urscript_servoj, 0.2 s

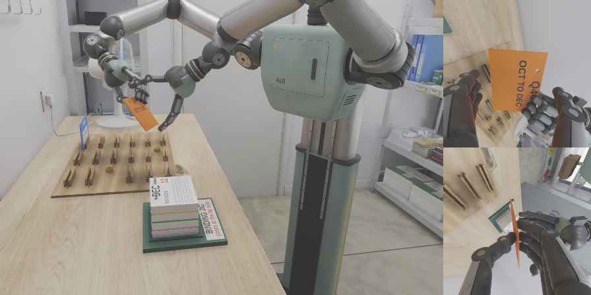R joints -34 122 18 95 -26 72 18, 500 -305 253, -13 79 -60, -60 41 68, 0, tips 0 -9 145, 23 6 147, 0 7 146, -23 7 147. L joints 122 -2 -106 109 -47 -25 -29, 507 -227 252, 59 -53 -62, 34 -53 77, 126, tips 0 73 145, 23 -71 147, 0 -71 147, -23 -71 147. Torso joints 774. Base. Camera 1027 614 485, -65 -68 -34, -73 68 3
servoj([-0.5919, 2.1281, 0.3159, 1.6509, -0.4489, 1.2645, 0.3094]) # right
rq_move(255) # right
set_thumb([0.000, -0.009, 0.145]) # right
set_index([0.023, 0.006, 0.147]) # right
set_middle([0.000, 0.007, 0.146]) # right
set_ring([-0.023, 0.007, 0.147]) # right
servoj([2.1353, -0.0338, -1.8456, 1.9108, -0.8133, -0.4306, -0.5056]) # left
rq_move(0) # left
set_thumb([0.000, 0.073, 0.145]) # left
set_index([0.023, -0.071, 0.147]) # left
set_middle([0.000, -0.071, 0.147]) # left
set_ring([-0.023, -0.071, 0.147]) # left
set_torso([0.774])
set_base([0.000, 0.000, 0.0000])

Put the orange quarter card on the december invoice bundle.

servoj([-0.5925, 2.1278, 0.3159, 1.6501, -0.4480, 1.2646, 0.3087]) # right
rq_move(254) # right
set_thumb([0.000, 0.002, 0.140]) # right
set_index([0.023, -0.002, 0.143]) # right
set_middle([0.000, 0.004, 0.144]) # right
set_ring([-0.023, -0.002, 0.144]) # right
servoj([2.1146, -0.0752, -1.8633, 1.8765, -0.8155, -0.4662, -0.4951]) # left
rq_move(18) # left
set_thumb([0.000, 0.068, 0.145]) # left
set_index([0.023, -0.068, 0.147]) # left
set_middle([0.000, -0.066, 0.147]) # left
set_ring([-0.023, -0.066, 0.147]) # left
set_base([0.000, 0.000, 0.0001])
